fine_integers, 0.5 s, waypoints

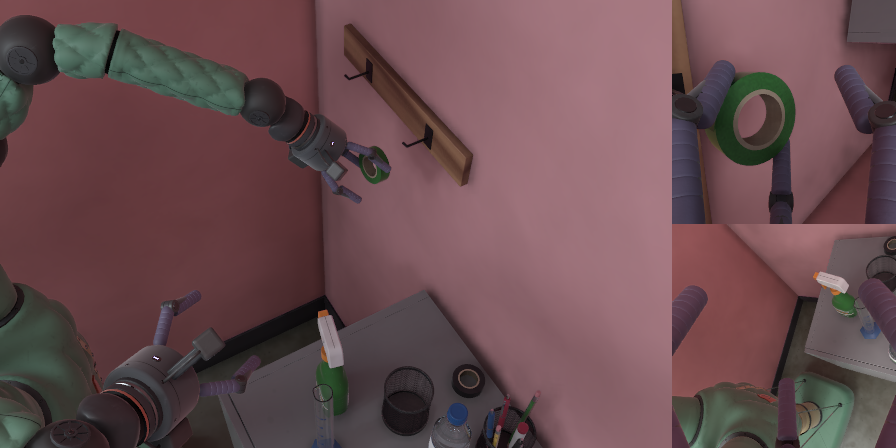R 377 -328 1424, 66 56 -50, 64 -77 -1, 102. L 743 -9 1221, 64 -31 -71, -74 -51 -44, 74. Camera 337 -768 2156, 26 57 -78, 91 -42 -1
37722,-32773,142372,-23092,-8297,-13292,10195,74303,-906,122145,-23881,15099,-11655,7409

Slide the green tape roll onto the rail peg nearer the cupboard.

37714,-32767,142377,-23094,-8305,-13306,10200,76631,-1297,124731,-21364,16478,-11809,3478
